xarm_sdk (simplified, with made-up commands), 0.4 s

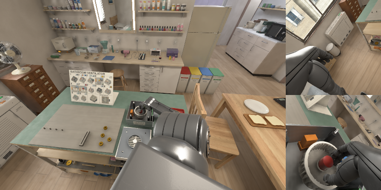R 353 -574 77, 0 0 -100, 77 -64 0, 31, tips 13 18 104, 21 64 106, 5 60 105, -8 34 56, -18 33 50. L 384 415 421, 0 0 -100, -100 0 0, 81, tips 13 10 103, 18 -89 104, 3 -90 105, -11 -90 102, -24 -88 86. Base. Head -62 42. Camera 91 -74 757, 34 -66 -67, -89 -46 0
right.set_servo_cartesian([352.9, -574.2, 77.5, 180.0, -0.1, 50.0])
right.set_gripper_position(323)
right.move_thumb(12.9, 18.4, 104.4)
right.move_index(20.6, 63.7, 105.7)
right.move_middle(5.3, 59.5, 105.0)
right.move_ring(-8.0, 33.6, 55.6)
right.move_little(-18.0, 33.1, 50.0)
left.set_servo_cartesian([383.9, 414.6, 420.6, 179.9, -0.1, -90.1])
left.set_gripper_position(850)
left.move_thumb(12.6, 10.4, 103.3)
left.move_index(17.7, -89.0, 104.3)
left.move_middle(3.3, -89.5, 105.2)
left.move_ring(-10.6, -90.1, 102.1)
left.move_little(-23.7, -87.9, 85.7)
base.move(0.0, 0.0, 0.0)
head.move(-62.4, 42.0)

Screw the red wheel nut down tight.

right.set_servo_cartesian([367.5, -566.9, 76.8, 180.1, -0.1, 62.1])
right.set_gripper_position(307)
right.move_thumb(13.3, 18.9, 104.4)
right.move_index(19.9, 59.5, 105.1)
right.move_middle(5.5, 59.6, 105.4)
right.move_ring(-8.0, 33.6, 55.7)
right.move_little(-17.9, 33.1, 50.0)
left.set_servo_cartesian([383.7, 414.8, 420.6, 180.0, -0.1, -90.1])
base.move(-0.1, 0.0, 0.0)
head.move(-62.3, 41.9)
